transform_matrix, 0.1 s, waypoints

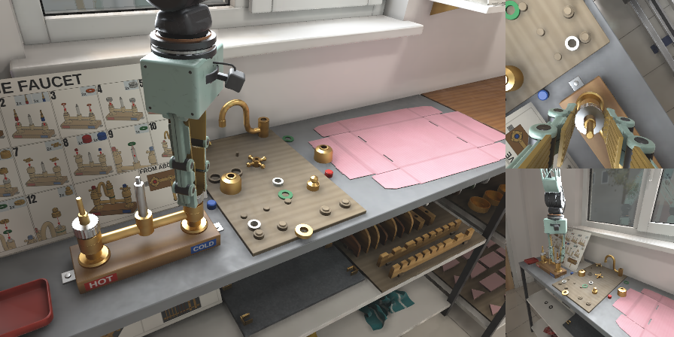R 615 438 902, 0 0 -100, -74 67 0, 37. Camera 109 617 1303, 71 -42 -56, -48 -87 5
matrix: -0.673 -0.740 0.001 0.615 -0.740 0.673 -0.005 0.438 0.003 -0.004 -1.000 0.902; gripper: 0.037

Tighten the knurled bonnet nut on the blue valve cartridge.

matrix: -0.627 -0.779 0.001 0.615 -0.779 0.627 -0.005 0.438 0.003 -0.004 -1.000 0.901; gripper: 0.044
